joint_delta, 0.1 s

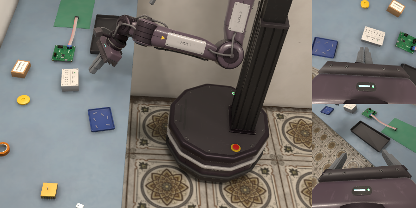R joints -4 11 -11 124 -68 -50 -137, 429 -4 132, 45 60 -66, 77 -63 -4, 110. L joints 2 35 6 102 -43 -63 -107, 555 412 83, 56 25 -79, 41 -91 0, 3. Torso joints 752. Camera 297 1601 1187, 1 -69 -72, -99 -9 7

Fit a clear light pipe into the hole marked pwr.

R501500500500499500501500 L436593395546721587447498
